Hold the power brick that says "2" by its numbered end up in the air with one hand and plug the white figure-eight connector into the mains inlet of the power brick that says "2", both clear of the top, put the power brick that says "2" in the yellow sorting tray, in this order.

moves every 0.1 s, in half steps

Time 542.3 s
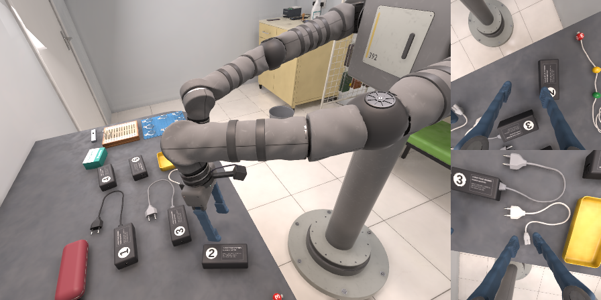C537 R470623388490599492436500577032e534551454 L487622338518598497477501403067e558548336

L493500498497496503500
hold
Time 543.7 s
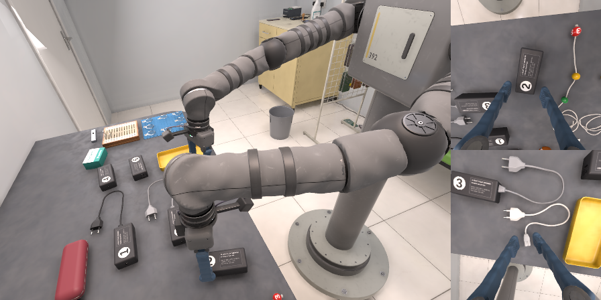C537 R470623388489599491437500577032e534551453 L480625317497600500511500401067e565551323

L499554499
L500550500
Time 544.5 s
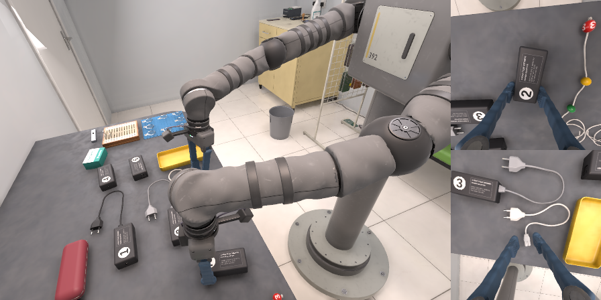C537 R470623387489599491437500577032e534551453 L480633317497600499511500401049e564555327

L500500500500500500490
L500500500500500500490
L500500500500500500490
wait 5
L503486503500506500500
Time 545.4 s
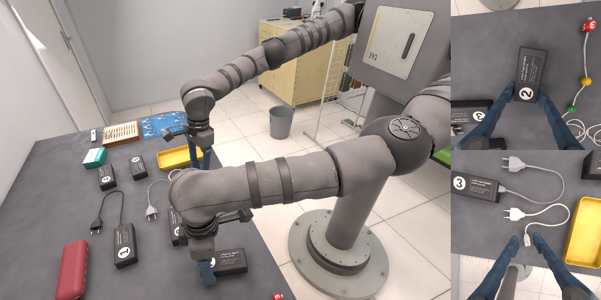C537 R470623388489599491437500577032e534551453 L480633317497600499511500401049e564555327

L505470506500514500500
L506458510500522500500
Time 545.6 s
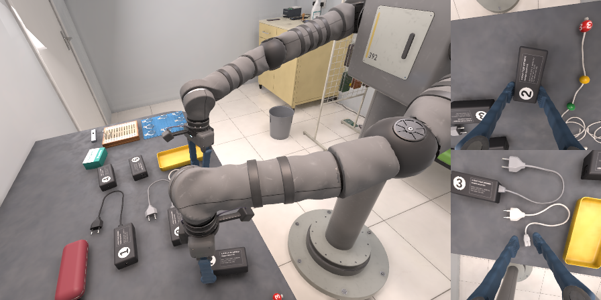C537 R470623388489599491437500577032e534551453 L480632317497600499509500400049e565555325

L509452513500530500500
L512460519501542499500
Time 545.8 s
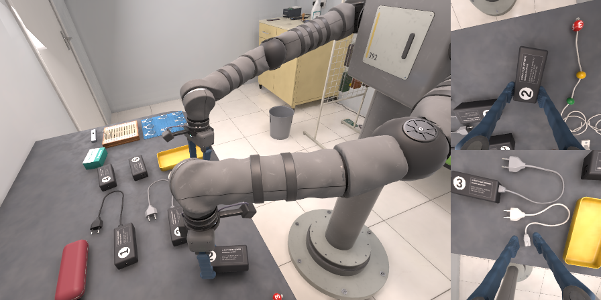C537 R470623388489599491437500577032e534551453 L481628318496600499499499400049e566553323

L514468525500552497500
L519478531500566497500e513496478
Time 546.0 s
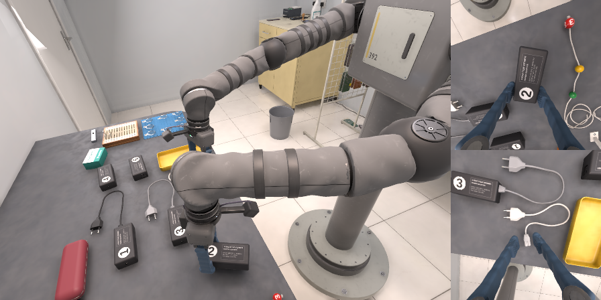C537 R470623388489599491437500577032e534551453 L482626319496600500489499401049e567552320

L523484538500578497500
L526488541500590497500
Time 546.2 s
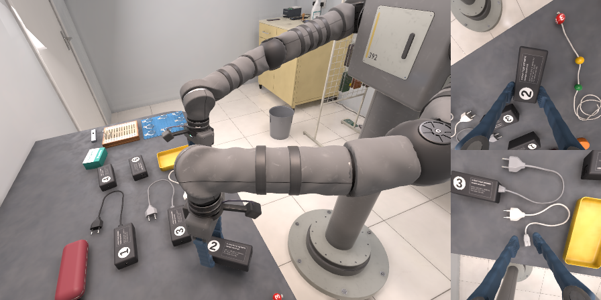C537 R470623388489599491437500577032e534551453 L484624323497600500465499406049e568552318

L528492547500596497500
L528494547500598497500
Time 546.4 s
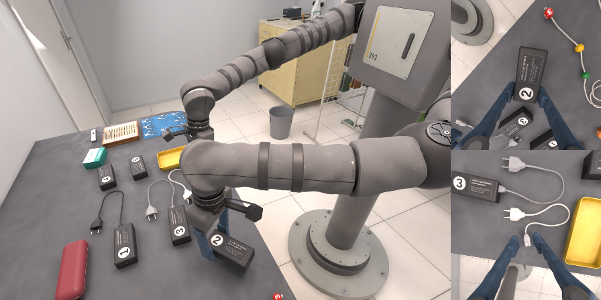C537 R470623388489599491437500577032e534551453 L486623326498600500442499419049e570552316

L528498547501596499500
L528502547501598499500
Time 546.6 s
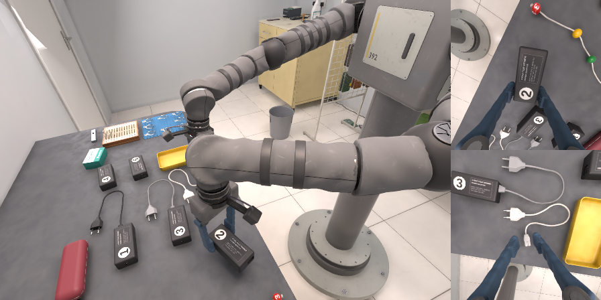C537 R470623388489599491437500577032e534551453 L488623330498600501423499436049e571551315

L530506548503602497500
L530512548501604499500
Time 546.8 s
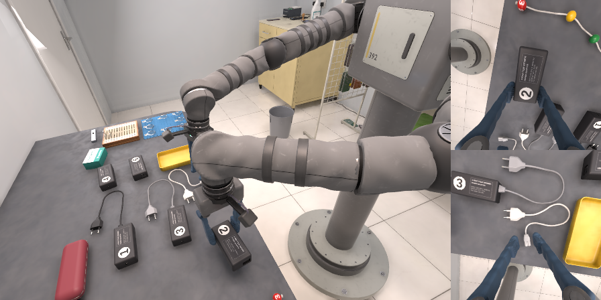C537 R470623387489599491437500577032e534551453 L490624334499600502409500459049e572551313

L528516547501600499500
L526520541501590499500e504506496
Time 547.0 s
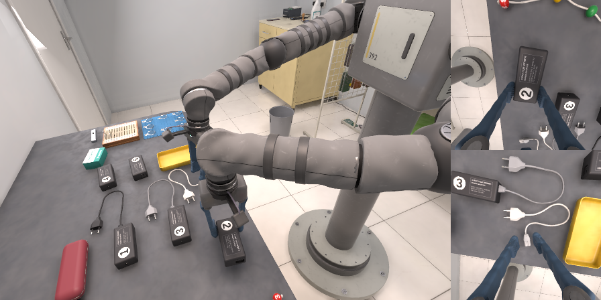C537 R470623388489599491437500577032e534551453 L492625337499600502401500485049e572550313

L522522537501576499500
L517528528501558499500
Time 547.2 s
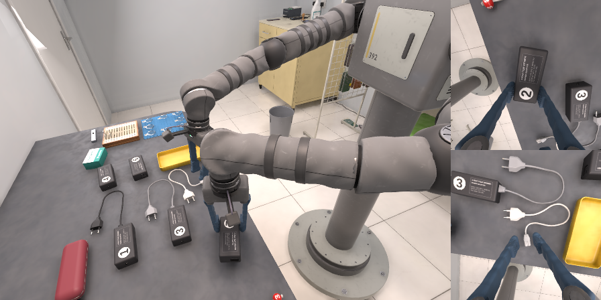C537 R470623388489599491437500577032e534551453 L494627340500600503400500506049e573551312

L511532522501544499500
L508534515501530499500
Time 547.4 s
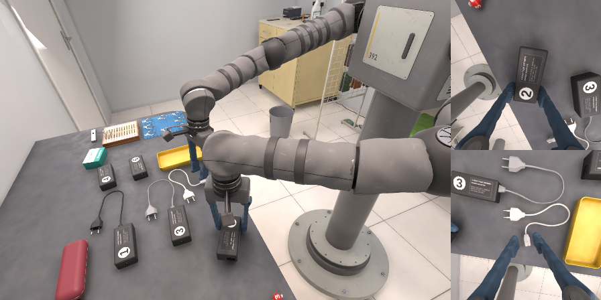C537 R470623388489599491437500577032e534551453 L495630342501600503401500517049e573552313

L506530510500520500500
L505522506500512500500
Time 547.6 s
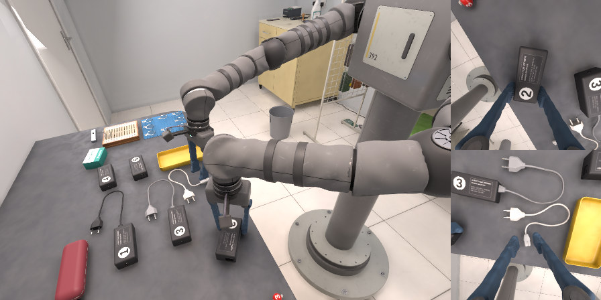C537 R470623388489599491437500577032e534551453 L496632342501600503403501522049e572553313

L503512503501506501515
hold
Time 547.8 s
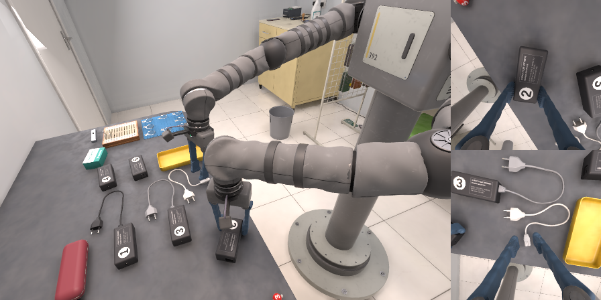C537 R470623388489599491437500577032e534551453 L496633343501600504403500524049e573554314

hold
hold
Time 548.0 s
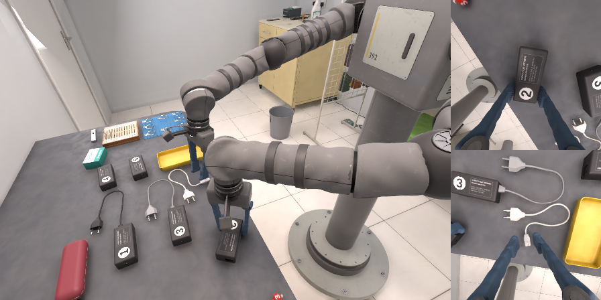C537 R470623387489599491437500577032e534551453 L496633343501600504403500524054e573554313

hold
hold
hold
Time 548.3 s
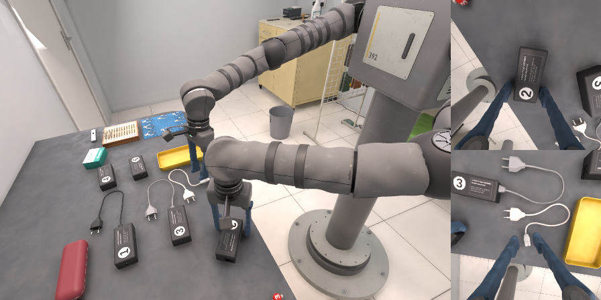C537 R470623388489599491437500577032e534551453 L496633343501600504403500524064e573554313

hold
R500514500497500503500 L499500499484500503500
R501528499496500504500 L499500496467500508500
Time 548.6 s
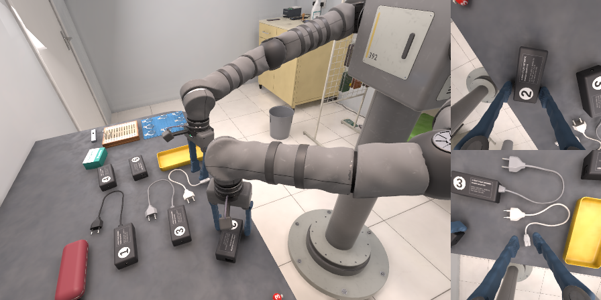C537 R470624387489599491437500577032e534551454 L496633342501600503403500524064e573554313

R503544500496500504500 L498498494447500512500
R503550500 L498496494434500516500
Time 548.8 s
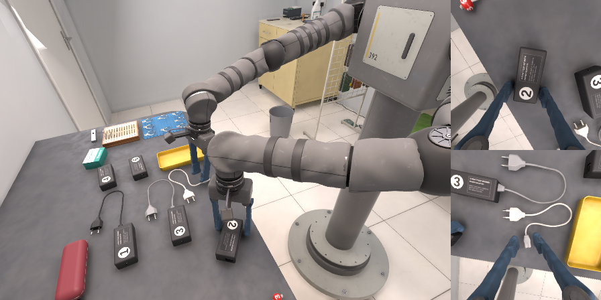C537 R470627387488599490437500577032e534554455 L496633342498600491403500524064e572552314

R500548500497500503500 L496494493430498517500e453454550
R500544500 L496492493434498516500e448446559
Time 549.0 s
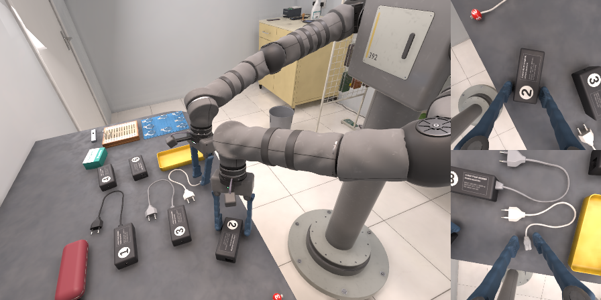C537 R470631387487599489437500577032e535556455 L496633342494596473403500524064e569550317

R500530500 L496492493450498513500e454448554
R500516500501500501468 L498494494467500508460e468462539
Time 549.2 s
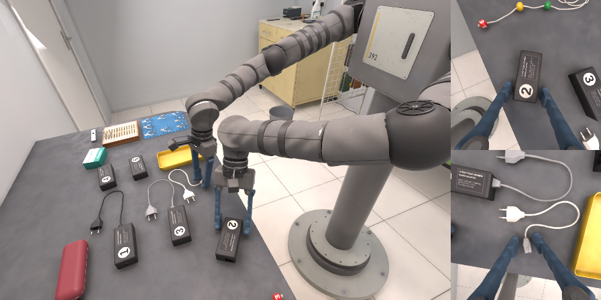C537 R470633387487598489437500577032e535557455 L495632341490590458403500523064e565545322

L499496496483500505460
R500504500500500500500 L499498499493500501460
